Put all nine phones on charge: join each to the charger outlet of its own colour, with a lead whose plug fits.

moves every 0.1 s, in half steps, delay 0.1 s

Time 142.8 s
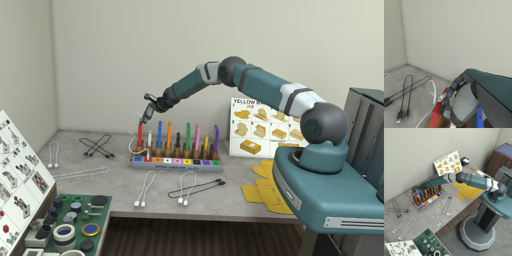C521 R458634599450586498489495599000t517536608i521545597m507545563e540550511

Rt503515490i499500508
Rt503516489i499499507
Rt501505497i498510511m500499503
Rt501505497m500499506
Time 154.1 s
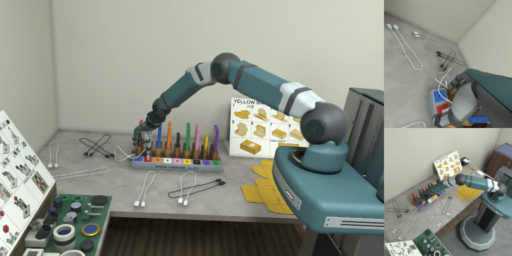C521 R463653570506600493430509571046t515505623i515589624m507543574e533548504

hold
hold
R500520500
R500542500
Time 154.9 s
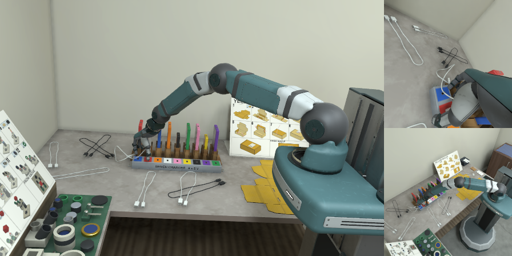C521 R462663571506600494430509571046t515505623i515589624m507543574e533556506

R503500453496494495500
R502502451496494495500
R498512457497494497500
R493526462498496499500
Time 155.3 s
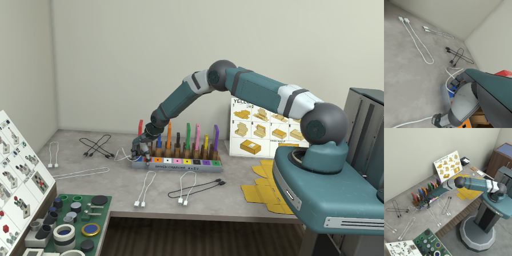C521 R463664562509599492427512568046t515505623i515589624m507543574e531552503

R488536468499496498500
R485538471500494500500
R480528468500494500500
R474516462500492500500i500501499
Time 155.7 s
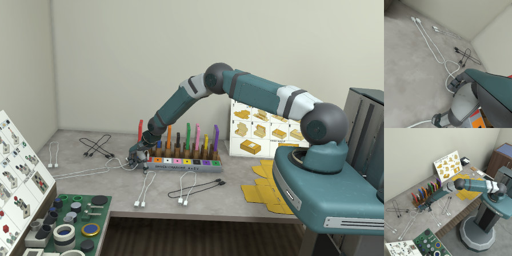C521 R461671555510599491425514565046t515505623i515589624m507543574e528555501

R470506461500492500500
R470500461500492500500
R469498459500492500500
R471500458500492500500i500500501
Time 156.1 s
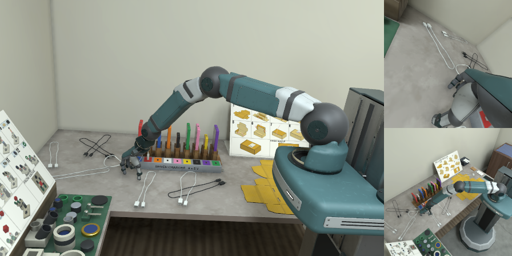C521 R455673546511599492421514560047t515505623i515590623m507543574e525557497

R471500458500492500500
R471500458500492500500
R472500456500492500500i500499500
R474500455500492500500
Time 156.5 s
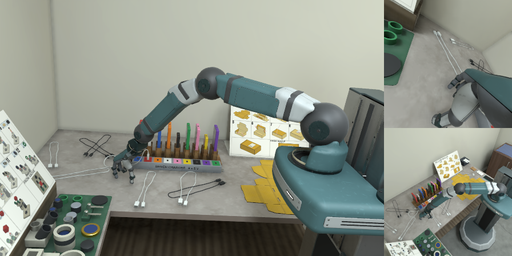C521 R448673538512599492417514555047t515505623i515590624m507543574e522557493

R474500455500492500500
R475500457500492500500
R474500455500492500500
R476500455500492500500
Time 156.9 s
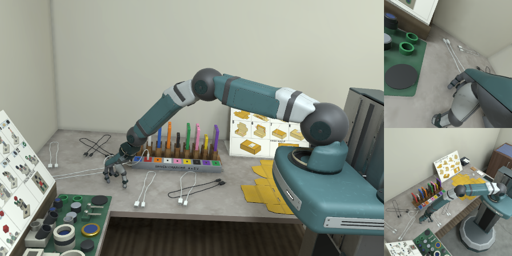C521 R443673528512599493414514549046t515505623i515589624m507543574e519557488

R476500455500492500500
R479498456500492500500
R481494458500492500500
R484486465500494500500
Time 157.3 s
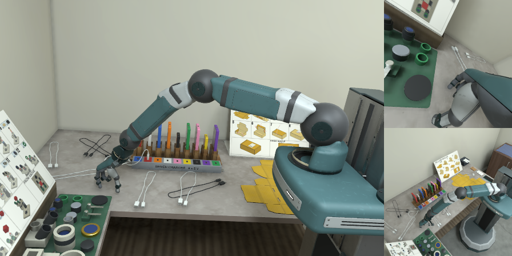C521 R438673519513599494411514544046t515505623i515589624m507543574e516557483

R489470478
R498456492
R500450500
R500454500
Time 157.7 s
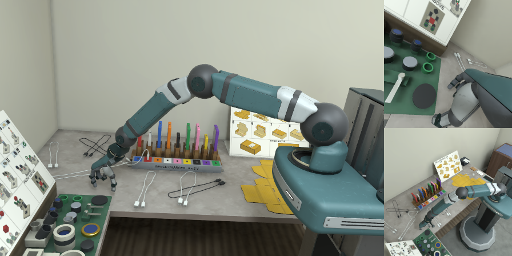C521 R436667514513599494410514541046t515505623i515589624m507543574e516552481

R500472500
hold
R500500500
hold
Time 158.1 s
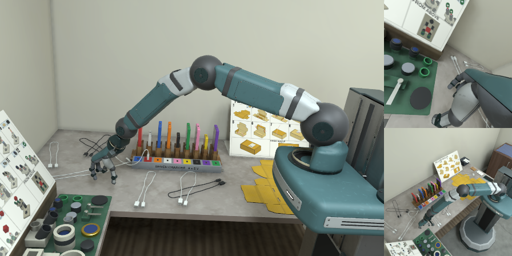C521 R436661514513599494410514541046t515505623i515589624m507543574e517547480

R503496503
R515478529501506502500
R532460557501512502500
R555464567501514502500
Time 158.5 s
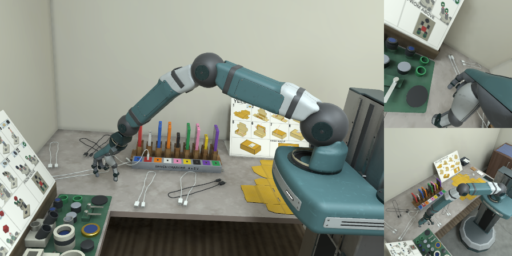C521 R438658518512599494411513544046t515505623i515589624m507543574e518545481

R575482563501514502500
R586492558500516500500
R590494557500516500500
R593494554500516500500
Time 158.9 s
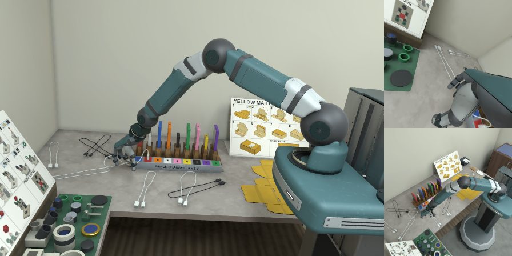C521 R454654531510599493417512555046t515505623i515589624m507543574e525536488

R594494550500516500500
R595494545500516500500
R598496542500516500500
R601494537502516499500
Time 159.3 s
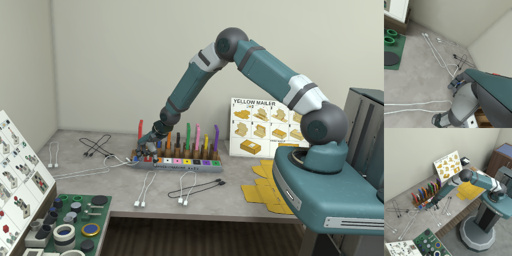C521 R475652541508599493425511565046t515505623i515589624m507543574e534528494

R602494535502518499500
R601494531500518500500
R604494526500518500500
R604494521500518500500
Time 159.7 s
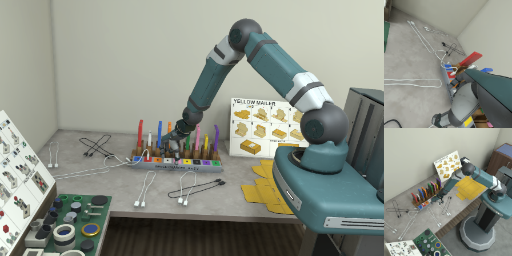C521 R496651548507599492434510574046t515505623i515589624m507543574e543521499

R605494517500518500500
R605494511502520499500
R606492506502520501500
R607492502502520499500
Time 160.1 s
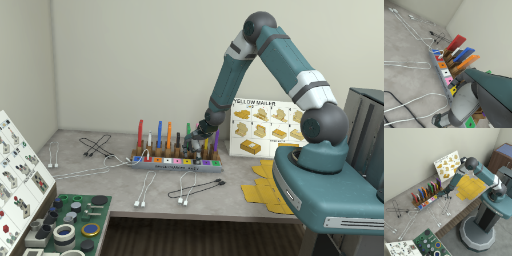C521 R519650550505600492445509583046t515505623i515589624m507543574e554515502

R599494498500518500500
R562498498499512498500
R523500501
R505500503
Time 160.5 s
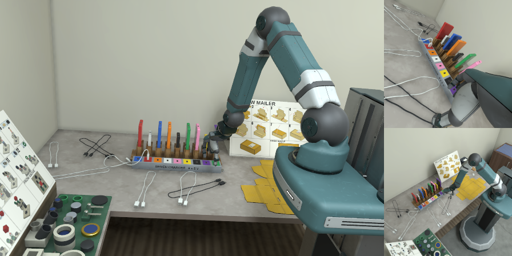C521 R535649549503600492455508589046t515505623i515589624m507543574e563511503

hold
hold
hold
hold
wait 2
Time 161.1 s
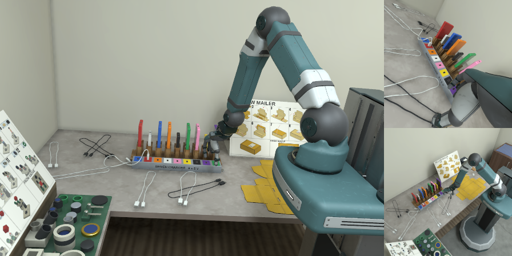C521 R535649550504600492455509589046t515505623i515589624m507543574e563511503

B502500500
R500500500 B509500500
B519500500
B529500500
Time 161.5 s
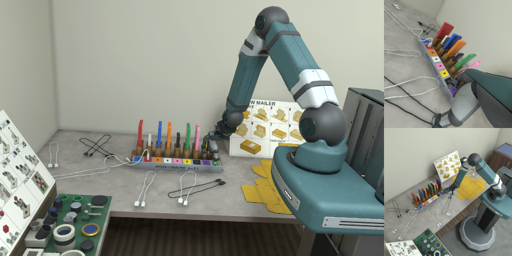C521 R533649550504600492455508589046t515505623i515589624m507543574e561511503

B538500500
B546500500
B553500500
B559500500
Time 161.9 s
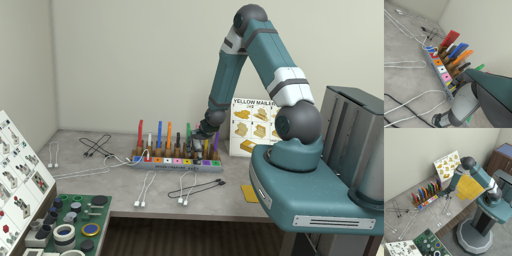C521 R515649549504600492455509589046t515505623i515589624m507543574e546511503

B564500500
B566500500
B567500500
B567500500
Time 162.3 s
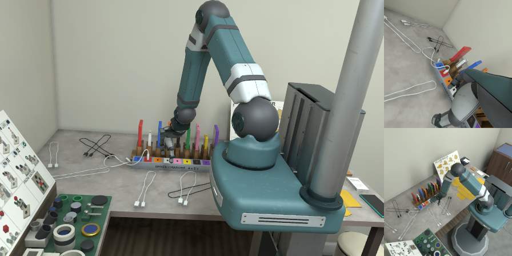C521 R487649547504600492455509589046t515505623i515589624m507543574e518511501

B566500500
B563500500
B558500500
B552500500
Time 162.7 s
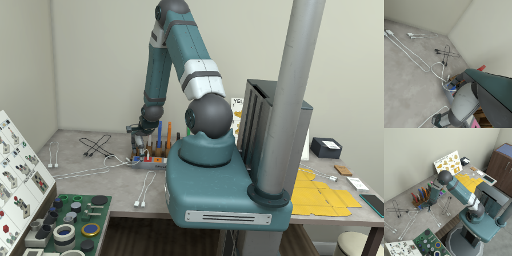C521 R458649546504600492455509589046t515505623i515589624m507543574e489511500

B545500499
B537500499
B528500500
B518500500
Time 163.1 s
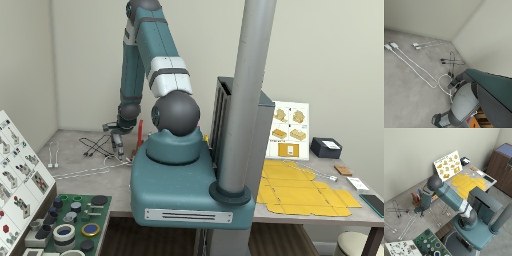C521 R440649545504600492455509589046t515505623i515589624m507543574e469511499

B508500500
hold
hold
R500500500
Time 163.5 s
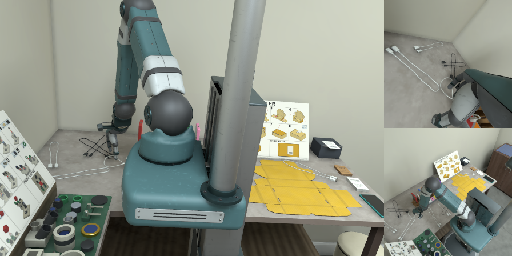C521 R437649545504600492455509589046t515505623i515589624m507543574e464511498

hold
hold
hold
R499528534495504497500
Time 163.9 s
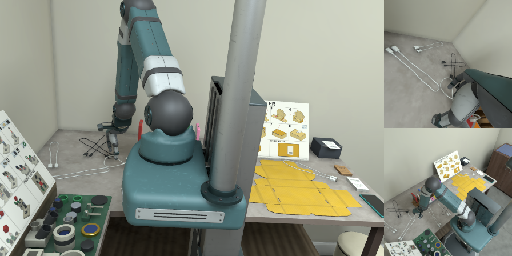C521 R437649545504600492455509589046t515505623i515589624m507543574e464511498

R498554565488506495500
R499562575486508494500
R501556568488506495500
R503542553491504497500
